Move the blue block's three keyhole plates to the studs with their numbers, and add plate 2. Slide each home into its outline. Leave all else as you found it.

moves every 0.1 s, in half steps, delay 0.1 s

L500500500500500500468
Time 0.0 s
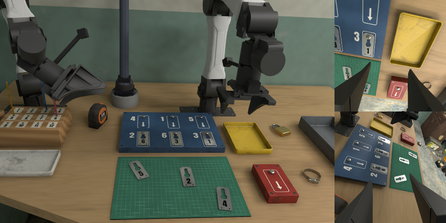C529 R462579413583554486516453413075 L551595420498600501600502507075

L490508499498500499500
L476518497497500497500
L459534496497498495500
L447546496499498496500
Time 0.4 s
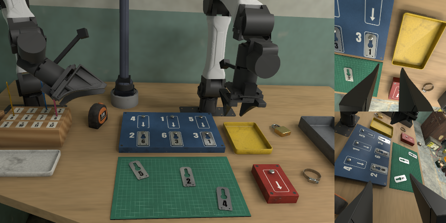C529 R462579413583554486516453413075 L548597419499600501600501507043

L449550496
L459548496501498498500
L474546496
L485540500501498496500
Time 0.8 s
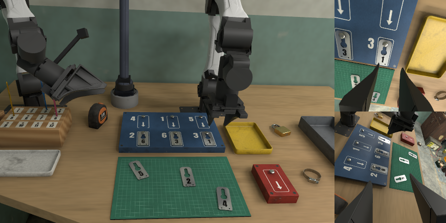C529 R462579413583554486516453413075 L539605418500600501600500508043

L496530501
hold
hold
hold
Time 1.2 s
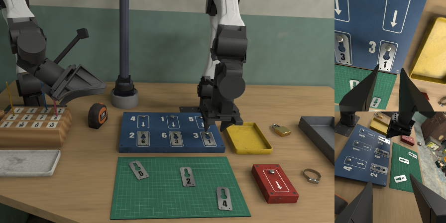C529 R462579413583554486516453413075 L538609418501600501600499508043

L492518487511498497500
L484528478520498498500
L488536479516500497500
L495536490
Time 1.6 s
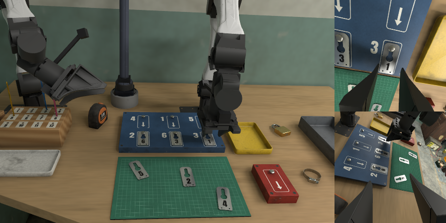C529 R462579413583554486517453413075 L536613416501600510600498508043

L497530495
L497524501
L499516504
hold
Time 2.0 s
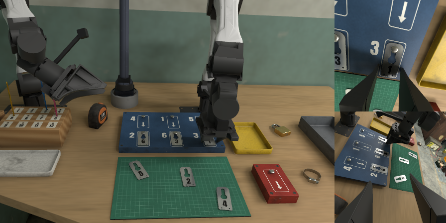C529 R462579413583554486517453413075 L536616415501600509600498508043

hold
L499516504501498498478
hold
hold
hold
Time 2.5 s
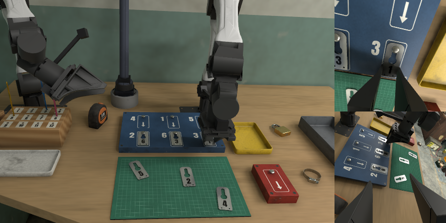C529 R462579413583554486516453413075 L536616415501600509600499508029

L501510504
L499502508499500497500
L499500516497500497500
L498498525
L499498523
L499498516
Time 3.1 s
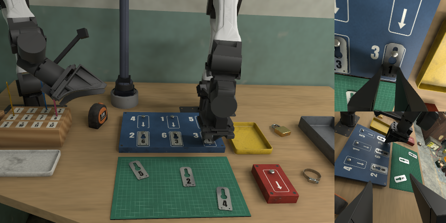C529 R462579413583554486516453413075 L536616418501600509600498508029

L499496510
hold
hold
hold
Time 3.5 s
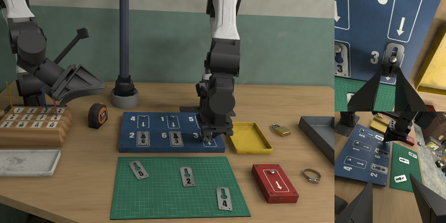C529 R462579413583554486516453413075 L535616420501600508600498508029

L502498507
L503498509
L503498509
hold
hold
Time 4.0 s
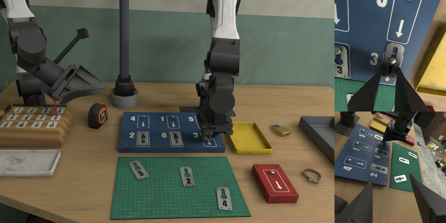C529 R462579413583554486516453413075 L536616421501600508600498508029

L503500505501500498500
hold
L501498503
L501492498496500499500
L500486494492500499500
L500486494492500499500
hold
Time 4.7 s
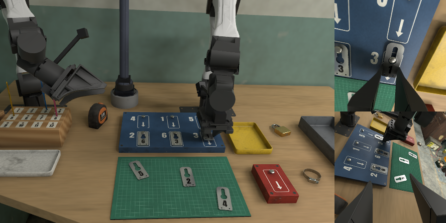C529 R462579413583554486516453413075 L535615421501600506600498508029

hold
hold
L501480498
L497468501
L478464518500500500500
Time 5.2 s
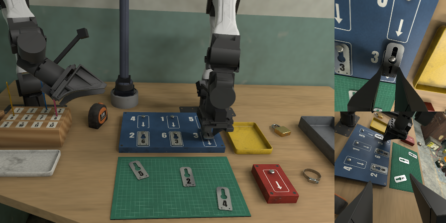C529 R462579413583554486516453413075 L536613421501600506600498508029

L456466541502498501500
L433476559504498499500
L425488571504498499500
L424498581507498498500
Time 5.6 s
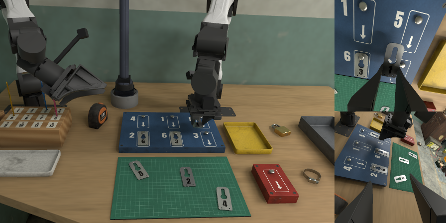C529 R462579413583554486516453413075 L526609428501600506600498508029

L432500581
L440506565
L451512548
L471520533
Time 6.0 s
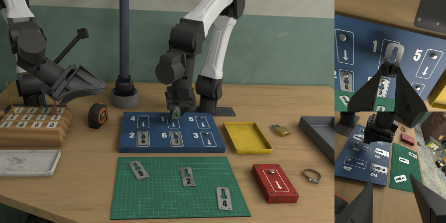C529 R462579413583554486516453413075 L513610440502600507600498508029

L490526520505498497500
L496522511
hold
hold
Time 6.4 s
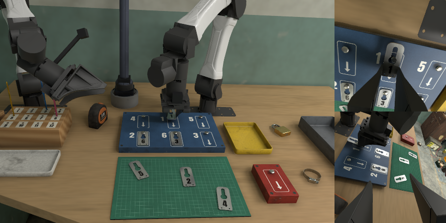C529 R462579413583554486516453413075 L511613443503600509600496509029

hold
L505506497499502496500
L513506492498506493500
L511506493498506493500
hold
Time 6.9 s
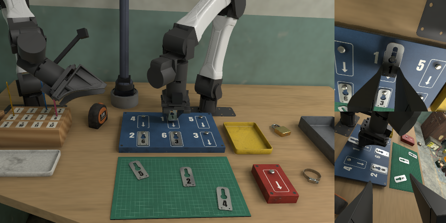C529 R462579413583554486516453413075 L513613442506599508600493507029

L501502496
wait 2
L499504496499498497500
L501506496499494496500
L501508496
L501510498
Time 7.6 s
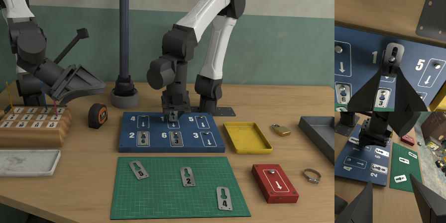C529 R462579413583554486516453413075 L513614442508599508599491508029

L502516501
L503522503
L504518501501498498500
hold
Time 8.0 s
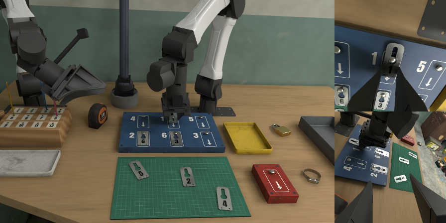C529 R462579413583554486516453413075 L513616442508599508599491508029

hold
L499506497499500504500
L495504494499500510500
L493502487
L491500481
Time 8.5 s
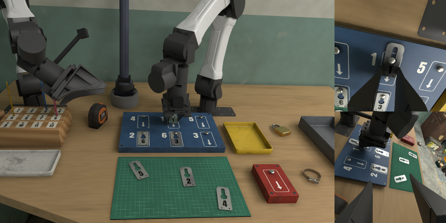C529 R462579413583554486516453413075 L513616442505599509599494509029

L491500474
L492500466496500505500
L490500453490500505500
L490498444486500506500
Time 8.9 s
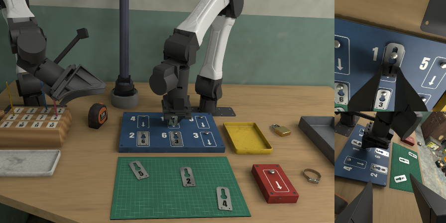C529 R462579413583554486516453413075 L513616438504600509599495509029

L490498453
hold
L489498463486498504500
hold
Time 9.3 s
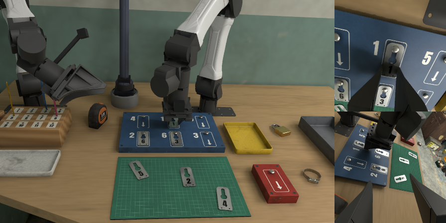C529 R462579413583554486516453413075 L513616437504599509600495509029

hold
L500500500500500500500
hold
hold
hold
L499500496498500499514
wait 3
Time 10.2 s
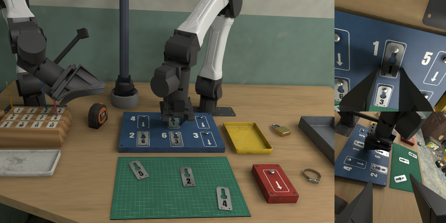C529 R462579413583554486516453413075 L513616437504599509600495508043

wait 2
L496498434
L494498372
L497510344
L509522371
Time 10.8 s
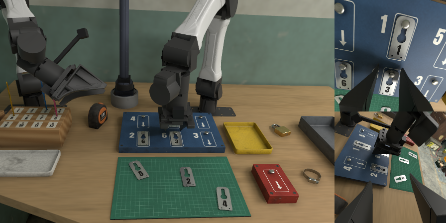C529 R462579413583554486517453413075 L512615423504599510599495509043

L511522418496502501500
L509520452
hold
hold
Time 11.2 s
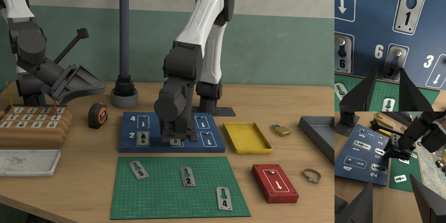C529 R462579413583554486516453413075 L512616414502599514600497509043

L508508456484500497500
L507500452482500498500
L503508459485500500500
L501520471492502499500
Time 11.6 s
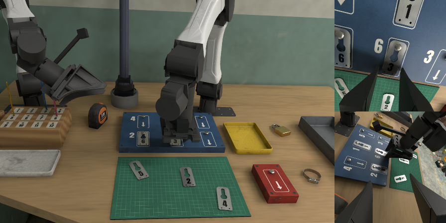C529 R462579413583554486516453413075 L513615411502599511599496510043

L502520480
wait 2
L499506483492504498500
L495500484492506499500
L497508484
L499516485494504498500
L501518484497504497500
hold
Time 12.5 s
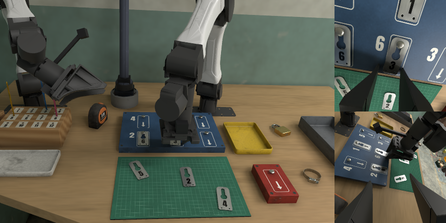C529 R462579413583554486516453413075 L512616411503599510600497509043

L499518485
hold
L499518485494504498500
L499508483492504499500
L497500482490504499500
L497508484492504499500
L496518486494504498500
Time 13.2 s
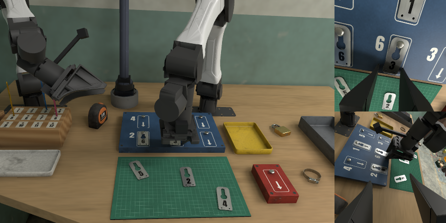C529 R462579413583554486516453413075 L512616411503599510600496508043

L496520486
hold
L496522486
hold
L496518486
L501498490496502499500
L506480494494500500500
L511476497492500499500
L513480500487502500500
hold
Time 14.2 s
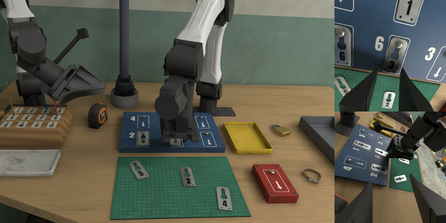C529 R462579413583554486516453413075 L513614411503599510600496508043

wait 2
L508498501
L506500502501502498500
L499514510504510499500
L494526519508518501500
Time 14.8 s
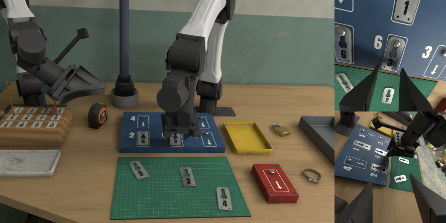C529 R462579413583554486516453413075 L514613411503600507600497508043

L495532517508516501500
L496528511
hold
hold
